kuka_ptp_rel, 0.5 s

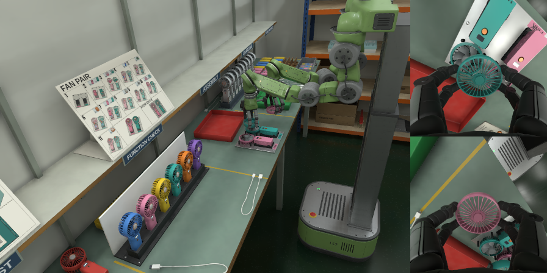R joints -28 -13 59 69 113 156 1, 433 -10 93, -1 0 -100, -77 64 0, 68, tips 19 -43 146, 18 41 145, -18 42 146, -18 -44 145. L joints -2 -13 77 43 51 -136 -5, 512 184 97, 0 1 -100, -53 85 1, 71, tips 19 45 146, 18 -42 145, -18 -41 145, -18 44 145. Torso joints 714. Base. Camera 30 1581 913, 42 -75 -51, -90 -43 -10

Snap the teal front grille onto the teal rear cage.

R: PTP_REL {A1 0.01, A2 -0.42, A3 0.84, A4 -0.49, A5 0.26, A6 -0.29, A7 0.25}
R: GRIP(53.2)
L: PTP_REL {A1 -3.32, A2 0.84, A3 -3.46, A4 0.62, A5 -2.15, A6 3.48, A7 -0.55}
L: GRIP(56.2)
L: SET_index({index_x 1.0, index_y -0.1, index_z 0.4})
L: SET_middle({middle_x 1.0, middle_y 0.5, middle_z 0.2})
L: SET_ring({ring_x 1.0, ring_y -0.2, ring_z 0.4})
SET_torso({t1 -0.8})
